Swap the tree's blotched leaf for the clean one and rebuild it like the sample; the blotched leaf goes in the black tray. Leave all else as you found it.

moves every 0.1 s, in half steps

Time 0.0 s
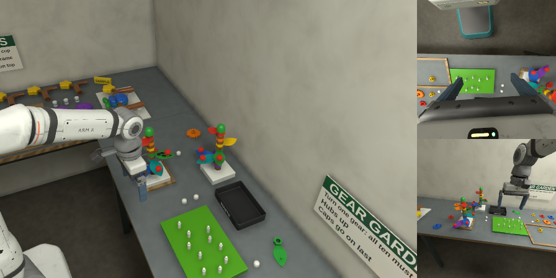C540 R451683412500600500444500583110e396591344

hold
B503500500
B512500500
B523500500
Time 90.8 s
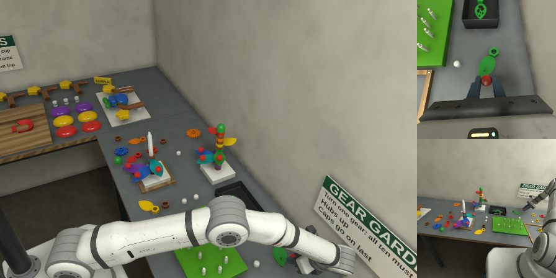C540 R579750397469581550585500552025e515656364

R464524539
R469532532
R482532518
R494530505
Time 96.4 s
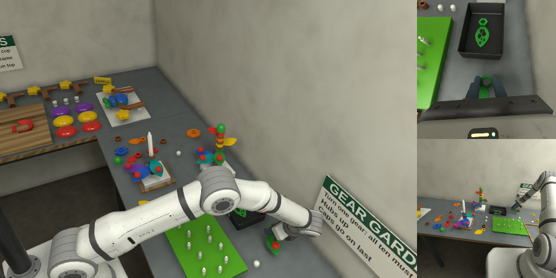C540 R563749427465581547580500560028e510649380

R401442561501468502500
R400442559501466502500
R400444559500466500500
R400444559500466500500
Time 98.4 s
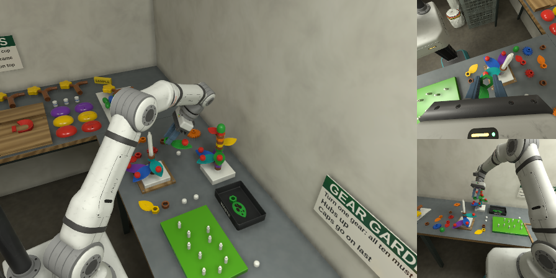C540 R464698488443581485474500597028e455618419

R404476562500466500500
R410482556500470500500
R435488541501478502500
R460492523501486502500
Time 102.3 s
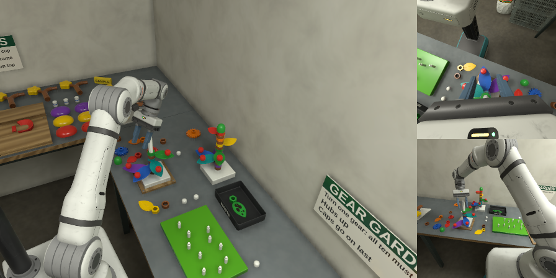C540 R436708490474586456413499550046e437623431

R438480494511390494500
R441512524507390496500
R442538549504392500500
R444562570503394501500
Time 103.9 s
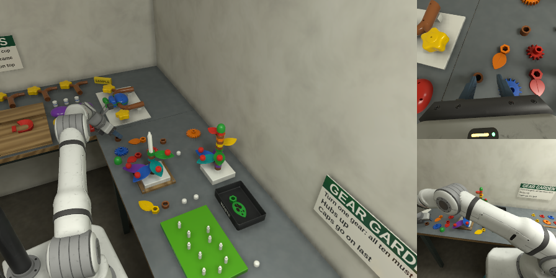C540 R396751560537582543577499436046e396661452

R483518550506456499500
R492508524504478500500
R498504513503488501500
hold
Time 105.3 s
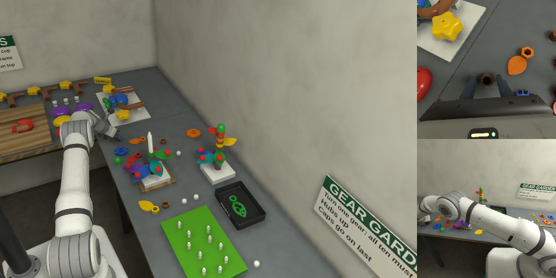C540 R395760565530581550586500449046e397669454

R500504500
hold
hold
R500500500500500500460
R500500500500500500460
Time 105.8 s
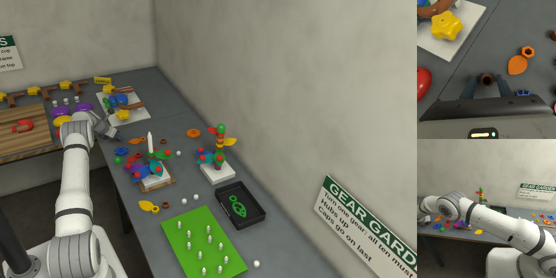C540 R395760565530581550586500449046e397670454

R500500500500500500460
R500500500500500500460
R500498500500500500466
hold
hold
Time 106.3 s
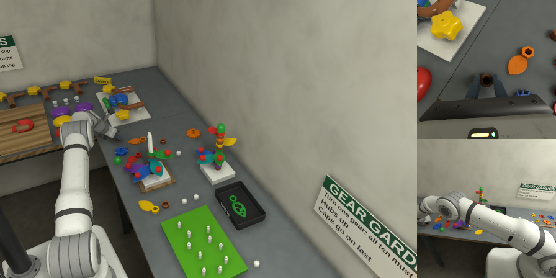C540 R395760565530581550586500449029e397670454

R500500500
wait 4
R500484500
R503464496500502500500
R513436486500510500500
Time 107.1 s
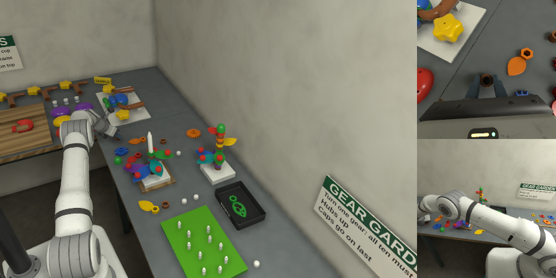C540 R395757565530581550586500448029e397667454

R525418471500520500500
R545410452500536500500
R560412433500548500500
R570416423498554501500
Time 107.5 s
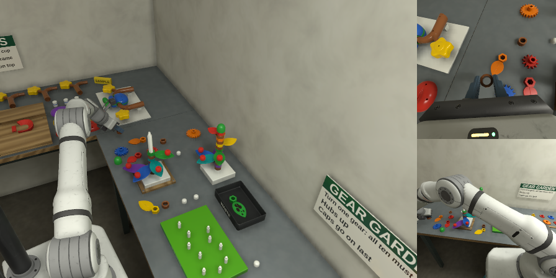C540 R402741556540581543572501431029e399652449

R571414420497558499500
R572414417497558499500
R570416418499558498500
R570416418500558500500
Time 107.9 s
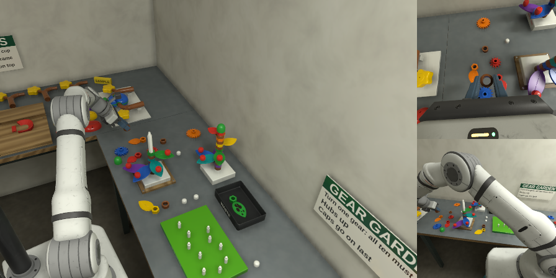C540 R416723540554581524541500409029e403637442

R568416419498558501500
R567416417498558501500
R568418415497560499500
R571426411499564498500
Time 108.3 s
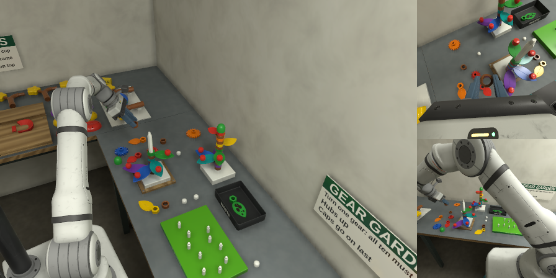C540 R430706524559581502503501400029e409627436

R572436408498566501500
R573450407498566501500
R567462413498562501500
R549478434499546498500
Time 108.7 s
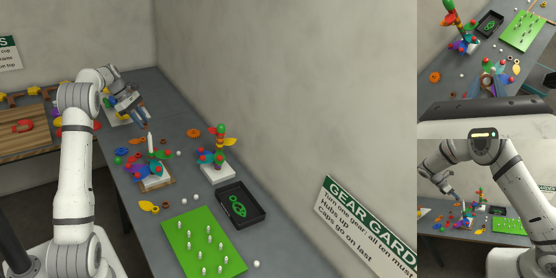C540 R442696508555581479464500407029e417620430

R529488460499530498500
R514496479497516499500
R509500491498508501500
R504500495
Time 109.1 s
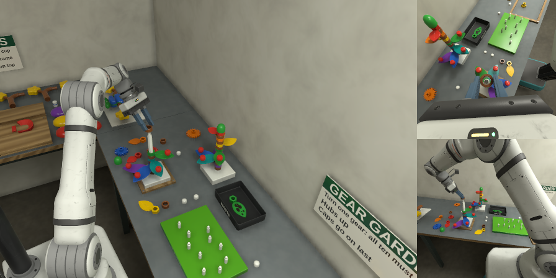C540 R448694500550581468447500415029e420619429

hold
hold
hold
hold
R501510502
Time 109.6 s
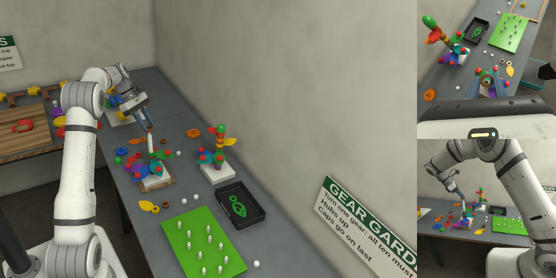C540 R448694500550581468447500415029e420618429

R502522504
R502532504
R500534500
R499536498
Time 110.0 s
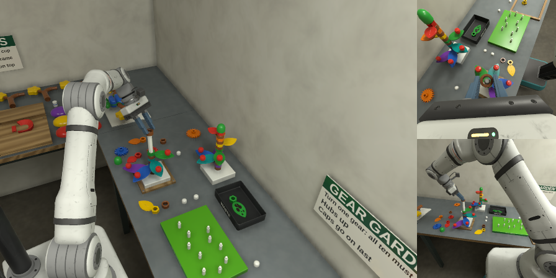C540 R448700500550581468446500416029e420620431

R500542500
R500558500
R500576500
R498582501
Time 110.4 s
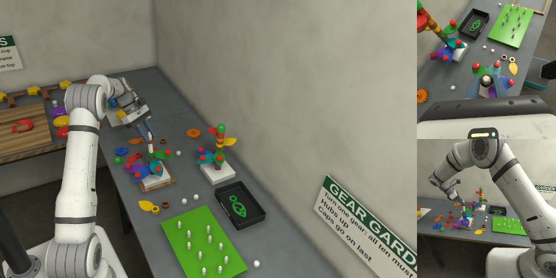C540 R448711500550581468447500416029e420623434

R500576500
R500552500
R500532500
hold
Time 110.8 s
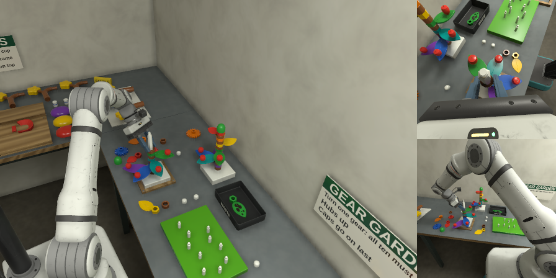C540 R448722500550581468447500416029e420628438

R500506500500500500517
hold
hold
hold
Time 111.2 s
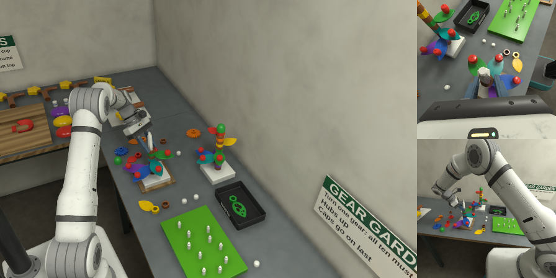C540 R448723500550581468447500415038e420628438

hold
hold
hold
hold
R500482500
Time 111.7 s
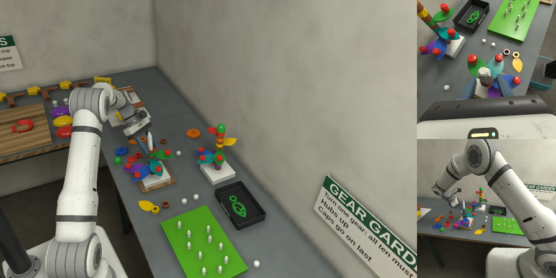C540 R448723500550581468447500416046e420628438

R499462498
R501434497
R501416493
R503406489500496500500
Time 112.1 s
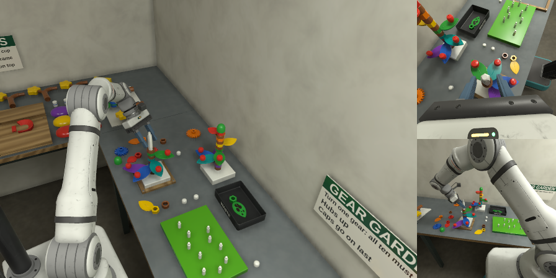C540 R448712500550581468447500415046e420623434

R503404480500494500500
R507414462500488500500
R511432443500482500500
R515474420500474500500
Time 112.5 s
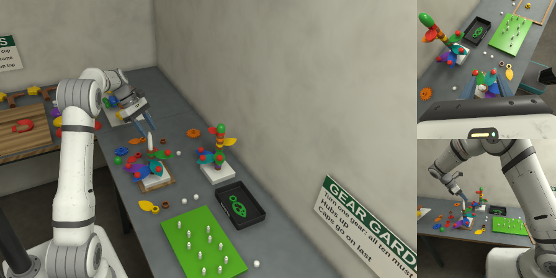C540 R450695493552581473454500411046e420612422

R517516408500470500500
R517556403499468498500
R517578408499468498500
R515594413500470500500
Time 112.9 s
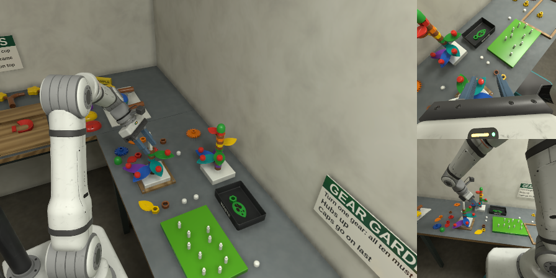C540 R453701477557581483471500404046e420602406

R514600418498474501500
R512604428498476501500
R509608439500480500500
R507610453500484500500
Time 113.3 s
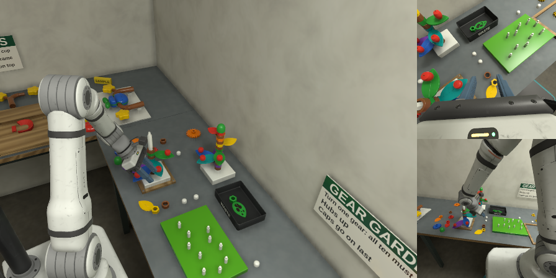C540 R456721461559581494490500401046e421602406

R506608463500488500500
R505606475501492502500
R502598483501494502500
R502574490
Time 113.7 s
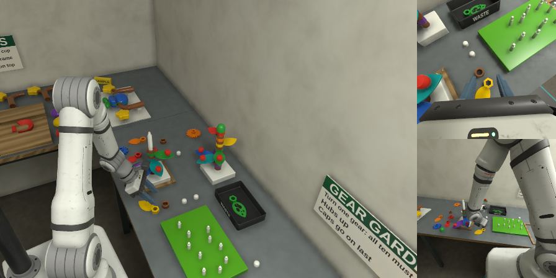C540 R457745454559581499498500400046e422611420

R501548497
R500526500500500500500
R500514500
hold
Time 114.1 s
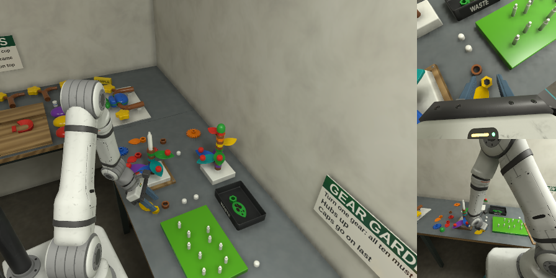C540 R457753453559581499498500400046e422616426

hold
hold
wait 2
R500514500
R500528500
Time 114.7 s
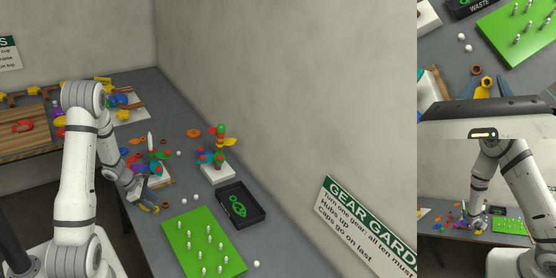C540 R457754453559581499498500400046e422616426

R500536500
R498530501
R500520500
R500512500
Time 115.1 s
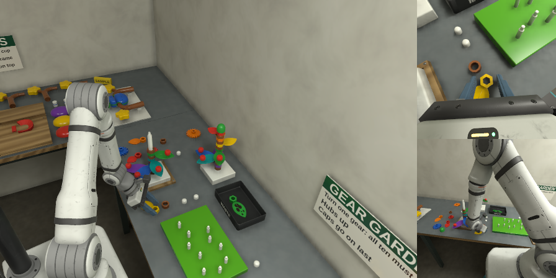C540 R457760453559581499498500400046e422621431

hold
hold
hold
R500500500500500500460
R500500500500500500460
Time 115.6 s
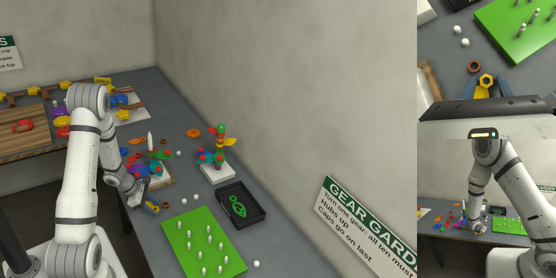C540 R457760453559581499498500400045e422622432

R500500500500500500460
R500498500500500500464
hold
hold
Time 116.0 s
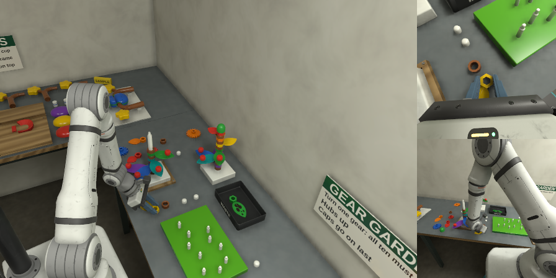C540 R457760453559581499498500400028e422621432

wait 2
R500482500
R498462501
R497430508500504500500
R498406517500506500500
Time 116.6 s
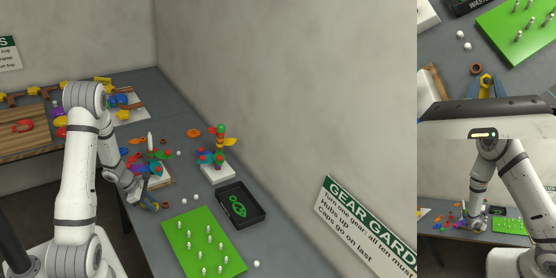C540 R457753454559581499498500400028e422616426

R495388530500512500500
R494380539500514500500
R491378548500516500500
R491376548499516498500
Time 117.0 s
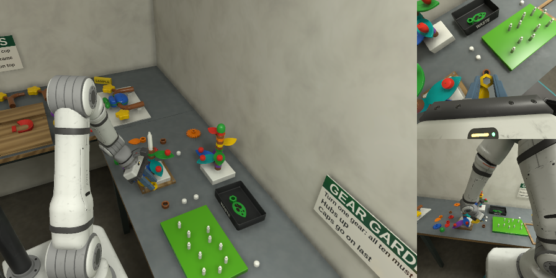C540 R455730461558581494489500401028e421605411

R491376548499516498500
R492378549500518500500
R490384559500520500500
R490392571500524500500
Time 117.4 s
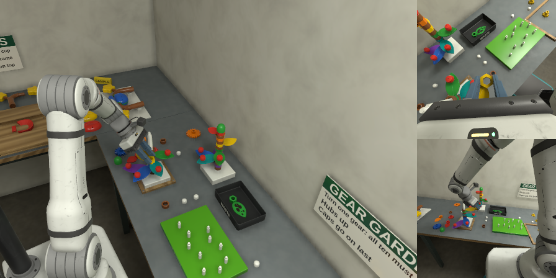C540 R453705471557581486477500403028e420601404

R484412590499530498500
R482436604499534498500
R481466607499536498500
R485490596500532500500
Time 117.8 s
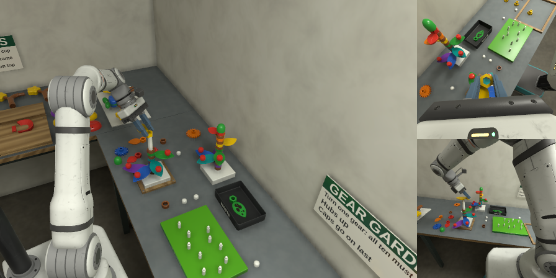C540 R449691491552581474456499410028e420610418

R491510565502522499500
R497520533501512497500
R499518512
R498512505
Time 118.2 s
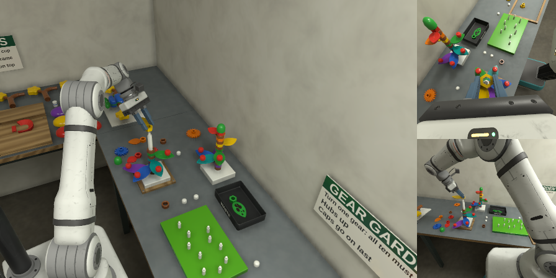C540 R448693499550581468446500416028e420618428

hold
hold
hold
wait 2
R503508501500502500500
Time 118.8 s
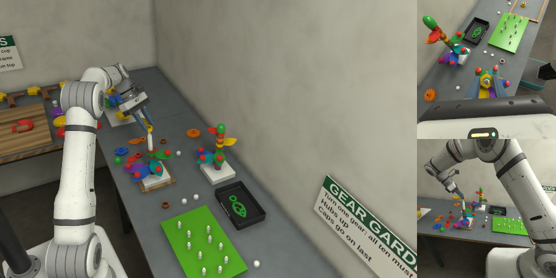C540 R448694500550581468446500416028e420618429

R503518501500504500500
R501528502
R501532502
R500534500
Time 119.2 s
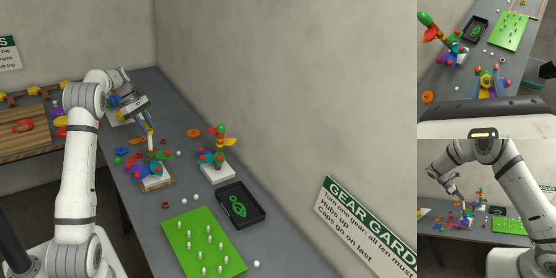C540 R448699500549581467445500416028e420620431

R500536500
R500548500
R500562500
R500570500
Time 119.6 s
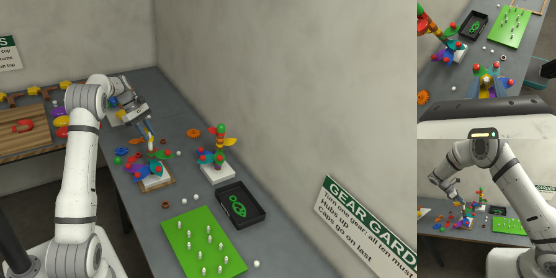C540 R448707500549581467445500416028e420623433

R500564500
R500546500
R500526500501500502500
R500510500
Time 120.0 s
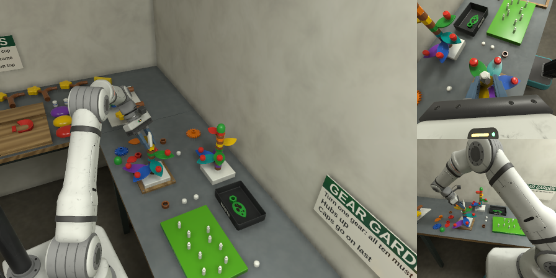C540 R448719500549581467445500417028e420627437

R500504500500500500518
hold
hold
hold
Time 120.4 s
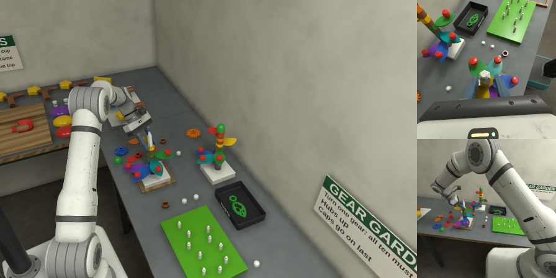C540 R448719500549581467445500417042e420627437

R500498500
hold
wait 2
R496486502
R490472507
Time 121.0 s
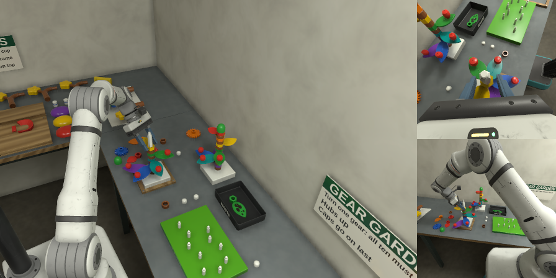C540 R448719500549581467445500417046e420627437

R472460519500498500500
R457462534500494500500
R462476556500482500500
R482496573500466500500
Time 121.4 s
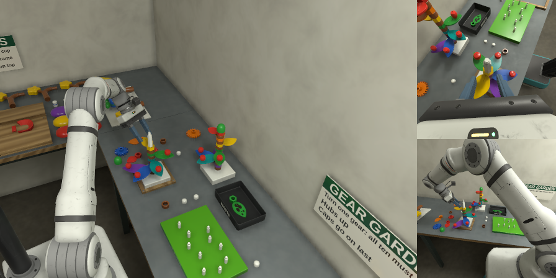C540 R441711507551581470450500414046e416628438

R508520593500444500500
R523538608500428500500
R530554613500422500500
R530564613502422499500
